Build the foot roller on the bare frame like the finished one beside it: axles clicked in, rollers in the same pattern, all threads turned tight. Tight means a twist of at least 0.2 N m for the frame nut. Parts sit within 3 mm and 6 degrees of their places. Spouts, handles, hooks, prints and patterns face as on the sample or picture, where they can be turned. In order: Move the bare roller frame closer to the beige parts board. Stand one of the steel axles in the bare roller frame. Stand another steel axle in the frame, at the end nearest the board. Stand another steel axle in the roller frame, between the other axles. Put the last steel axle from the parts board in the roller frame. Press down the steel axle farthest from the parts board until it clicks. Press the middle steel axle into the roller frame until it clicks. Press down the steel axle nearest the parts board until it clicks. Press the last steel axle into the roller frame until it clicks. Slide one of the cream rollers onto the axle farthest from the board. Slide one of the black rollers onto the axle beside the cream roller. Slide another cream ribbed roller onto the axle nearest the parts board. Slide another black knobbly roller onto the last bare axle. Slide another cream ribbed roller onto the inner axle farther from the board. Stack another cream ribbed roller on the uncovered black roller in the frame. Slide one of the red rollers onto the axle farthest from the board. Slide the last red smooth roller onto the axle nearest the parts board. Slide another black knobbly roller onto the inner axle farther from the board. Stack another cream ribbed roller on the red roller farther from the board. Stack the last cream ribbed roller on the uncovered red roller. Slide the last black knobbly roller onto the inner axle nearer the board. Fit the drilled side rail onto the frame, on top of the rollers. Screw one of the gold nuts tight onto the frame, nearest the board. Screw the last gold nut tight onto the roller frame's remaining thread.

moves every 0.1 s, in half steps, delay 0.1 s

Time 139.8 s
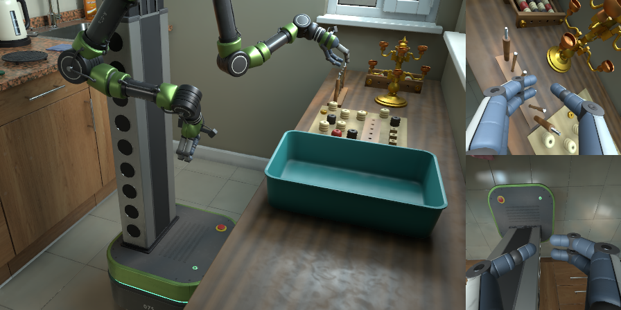C528 R472660546488599503472499404019t500481630i512518631m488517630e393586550 L623611686565574516559465427022t500520646i512481647m488481647e507606648

L504504499466450549500
L504506499466450549500
L504508499467450548500
L503510501467452548500
L503508501470456544500
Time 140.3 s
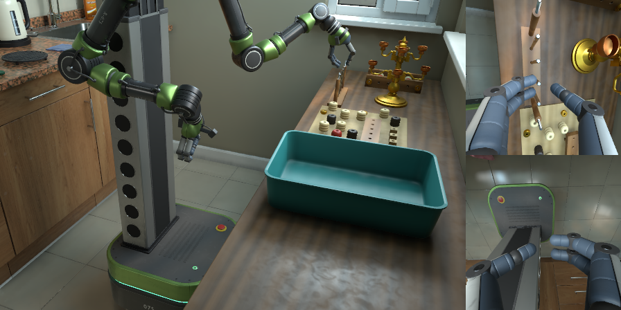C528 R473660546488599503472499404019t500481630i512518631m488517630e393586550 L623613686527595512590479462022t500520646i512481647m488481647e522601652

L503506501476464536500
L502504499483474526500
hold
hold
hold
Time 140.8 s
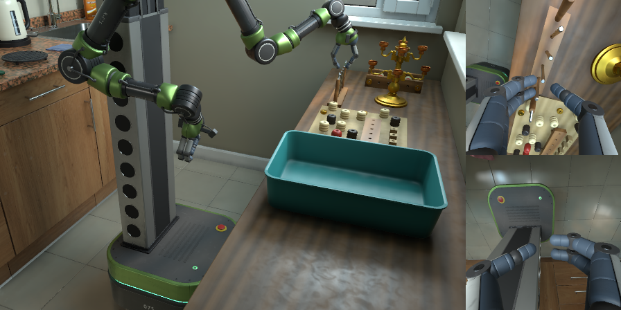C528 R473660546487599503472499404019t500481630i512518631m488517630e393586550 L624615685501600500599499488022t500520646i512481647m488481647e533595656

L497498499500500500500
hold
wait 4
L499508498t500508500i500492500m500492500
L497522499t500513500i500487500m500487500
L497550499
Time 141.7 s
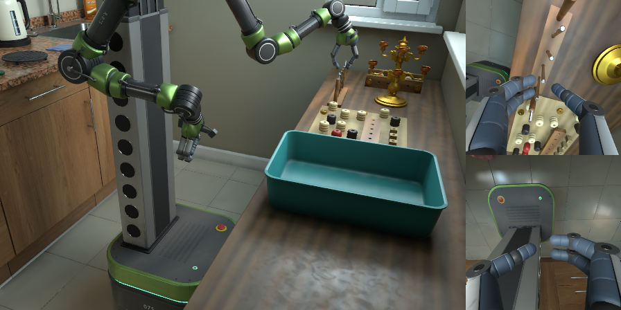C528 R473660546487599503472499404019t500481630i512518631m488517630e393586550 L624616686500600500599500488030t500524646i512478647m488477647e534595656

L497574499
L497592499
L497594499
L500576500
L499554498
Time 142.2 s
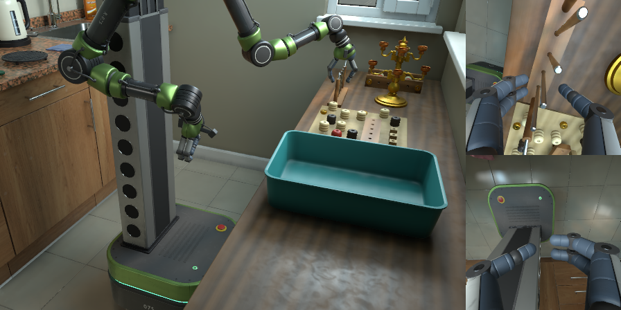C528 R473660546487599503472499404019t500481630i512518631m488517630e393586550 L624633686500600500599500488048t500533646i512468647m488468647e530597655

L499542498
L497540499
L497538499
L497534499
L499526498
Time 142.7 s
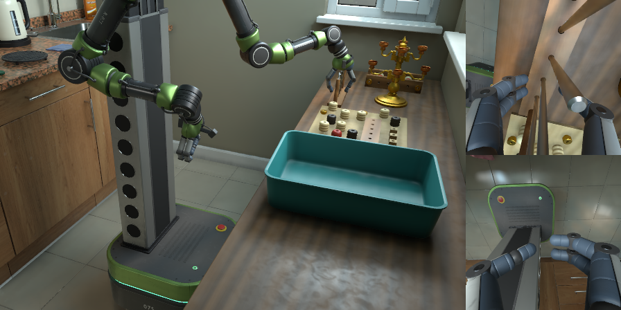C528 R473660546487599503472499404019t500481630i512518631m488517630e393586550 L624643686500600500599500488048t500533646i512468647m488468647e528598654

L499520498
L497516499
L496520498
L496520498
hold
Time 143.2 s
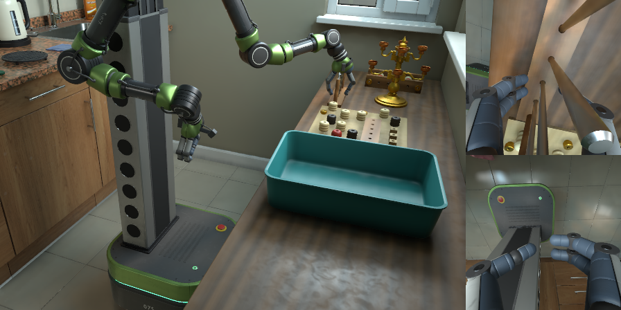C528 R472660546488599503472500404019t500481630i512518631m488517630e393586550 L624645686501600500599499488048t500533646i512468647m488468647e527598654

hold
L497502499t500502500i500498500m500498500
L494482499
L496444498
L497402495500502500500
L495370489500504500500
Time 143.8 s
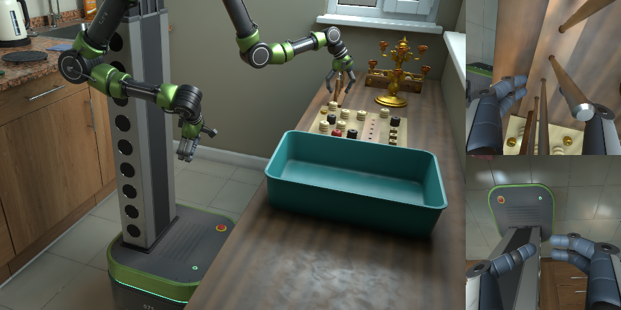C528 R473660546487599503472499404019t500481630i512518631m488517630e393586550 L624641686500600499599500488051t500535646i512467647m488466647e527599654

L487362477500506500500
L478372457500508500500
L471388435500508500500
L484412412500508500500
L506434395499508503500
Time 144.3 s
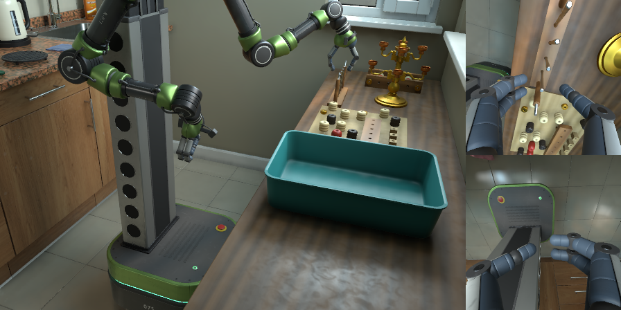C528 R473660546487599503472499404019t500481630i512518631m488517630e393586550 L620614678501600500599499483052t500535646i512467647m488466647e530597653

L541452388499508503500
L569462391498508501500
L591470398500506500500
L600474404500506500500
L605486408500506500500
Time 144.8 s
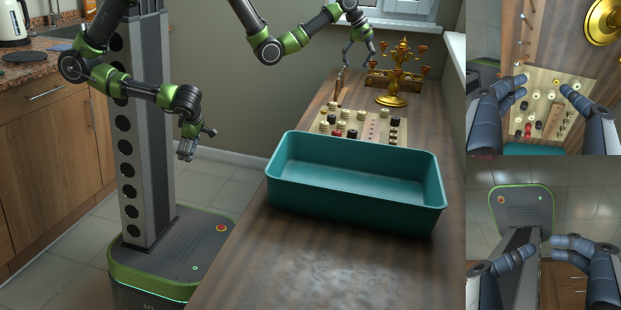C528 R473660546487599503472499404019t500481630i512518631m488517630e393586550 L631605655500600500598500478052t500535646i512467647m488466647e539593647

L604500411499508498500
L597528415499510498500
L587556425499510498500
L571590440501510497500
L553612457501508497500
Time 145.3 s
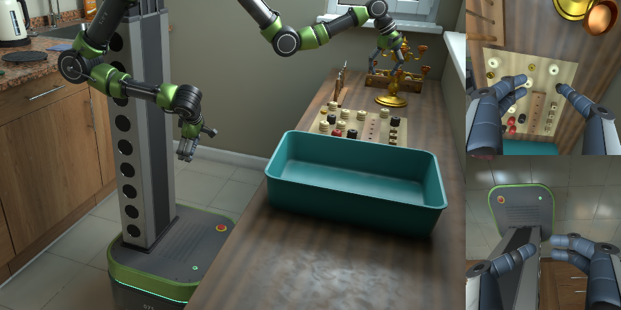C528 R473660546487599503472499404019t500481630i512518631m488517630e393586550 L652610637499600500596501472052t500535646i512467647m488466647e554583640

L533626473501508497500
L519626485
L507604493499504498500
L501576497
L498540501
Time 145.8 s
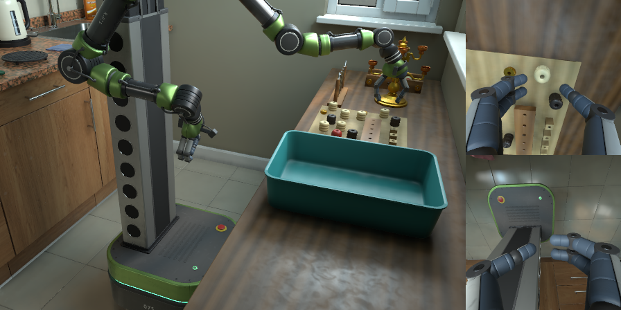C528 R473660546487599503472499404019t500481630i512518631m488517630e393586550 L659634632499600500594501467052t500535646i512467647m488466647e556580637

hold
hold
hold
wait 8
L497520499502502499500t500495500i500505500m500506500
L497540499
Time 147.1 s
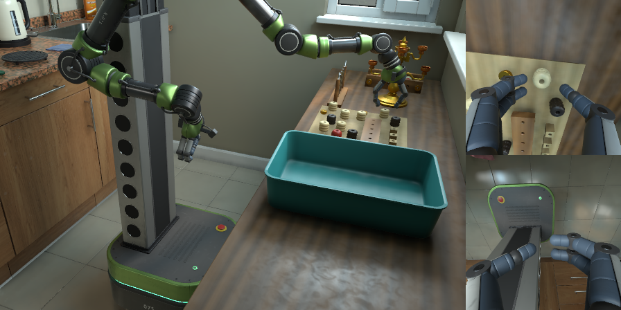C528 R473660546487599503472499404019t500481630i512518631m488517630e393586550 L659638632500600500594500467052t500535646i512467647m488466647e556581637

L496548501t500495500i500505500
L497538499t500495500i500505500m500506500
L498520501t500495500i500505500m500506500
Lt500495500i500505500m500506500
Lt500495500i500505500m500506500
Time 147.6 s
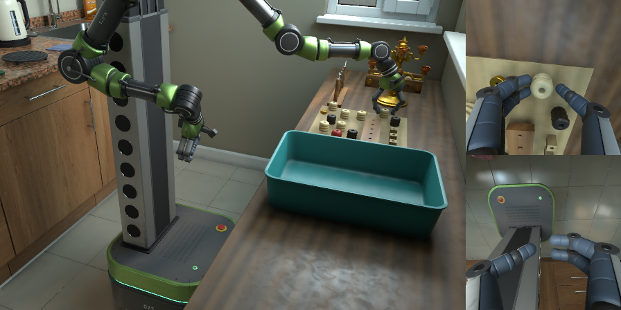C528 R473660546487599503472499404019t500481630i512518631m488517630e393586550 L659646632500600500594500466037t500527646i512474647m488475647e556580637

L497498499t500495500i500505500m500506500
Lt500498500i500505500m500503499
L497496499i500501500
L497484499t500494498i500503499m500506498
L494466502500498500500t500488496i500506497m500509497
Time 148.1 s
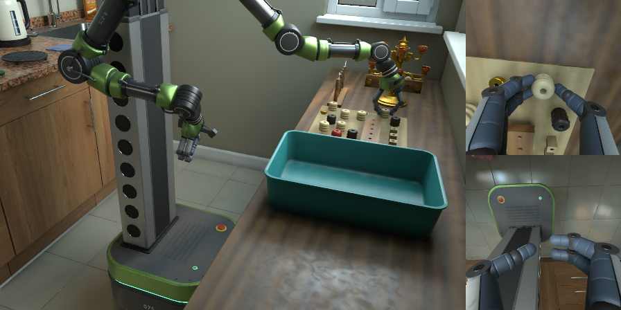C528 R473660546487599503472499404019t500481630i512518631m488517630e393586550 L659646632500600500594500466029t500524646i512478647m488479647e556581637

L475440510500496500500t500485495i500510497m500512497
L452422522500492500500
L424418537500488500500t500488496m500512496
L408424550500486500500
L407434570500486500500
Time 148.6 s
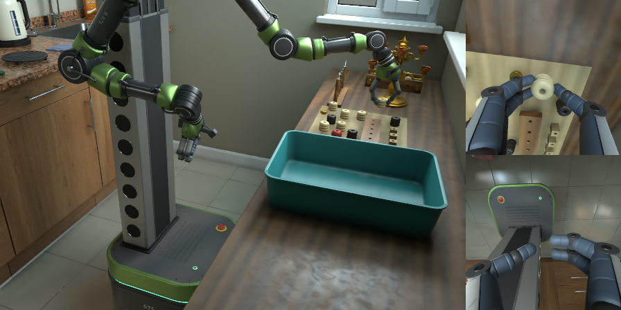C528 R473660546487599503472499404019t500481630i512518631m488517630e393586550 L653634635501600500595499470026t500522645i512479646m488479647e549587638

L418442589498486501500
L435450608498488501500
L451456617499488503500
L464460625501490502500
L473462629501490502500
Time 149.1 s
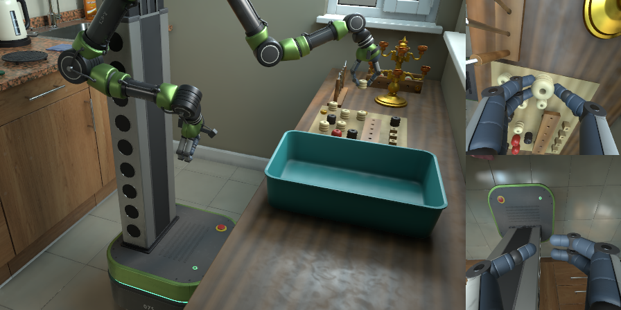C528 R473660546487599503472499404019t500481630i512518631m488517630e393586550 L637622654501600499598499479026t500522645i512479646m488479647e538594645

L480464632500490500500
L484466631500490500500
L485468633500490500500
L487470632503490501500
L487472627503490501500
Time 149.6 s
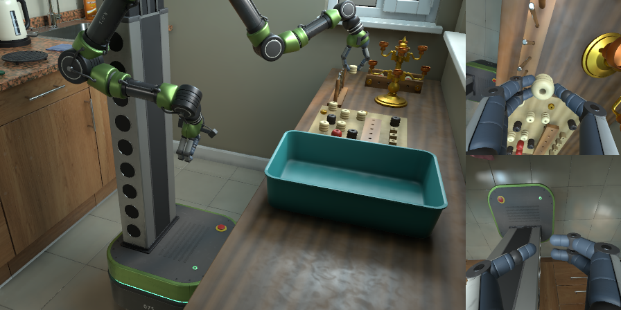C528 R473660546487599503472499404019t500481630i512518631m488517630e393586550 L633615682501600499599499487026t500522645i512479646m488479647e540591656

L486478620503490501500
L489490592500492500500
L492502560500492500500
L495506528
hold
